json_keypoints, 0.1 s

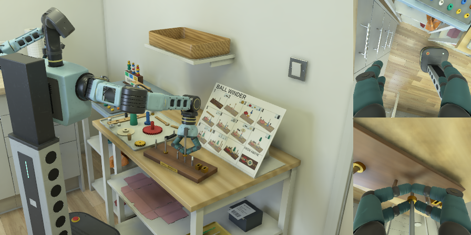R 220 -569 850, -26 -10 -96, 37 -93 -1, 0, tips 19 -7 109, 19 6 108, -19 12 109, -19 -11 108. L 302 370 1046, 0 0 -100, 0 -100 0, 112, tips 19 66 131, 19 -66 131, -19 -66 131, -19 66 131. Base. Camera -925 -1338 1620, 75 53 -40, 58 -81 0
{"right": {"points": [251.9, -557.4, 965.6, 216.6, -559.5, 850.5, 224.1, -578.1, 850.3], "thumb": [18.6, -7.2, 108.6], "index": [18.6, 6.0, 108.3], "middle": [-18.6, 11.9, 109.0], "ring": [-18.6, -10.7, 108.0]}, "left": {"points": [302.1, 369.5, 1166.5, 302.0, 303.7, 1046.5, 302.0, 435.4, 1046.5], "thumb": [18.6, 66.1, 131.0], "index": [18.6, -66.1, 131.1], "middle": [-18.6, -66.1, 131.1], "ring": [-18.6, 66.1, 131.0]}, "base": [0.0, 0.0, 0.000]}

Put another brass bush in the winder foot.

{"right": {"points": [251.3, -557.1, 943.6, 216.6, -559.3, 828.3, 224.0, -577.9, 828.1], "thumb": [18.6, -6.8, 107.4], "index": [18.6, 4.7, 107.3], "middle": [-18.6, 9.6, 107.7], "ring": [-18.6, -9.9, 107.7]}, "base": [-0.1, -0.2, 0.000]}
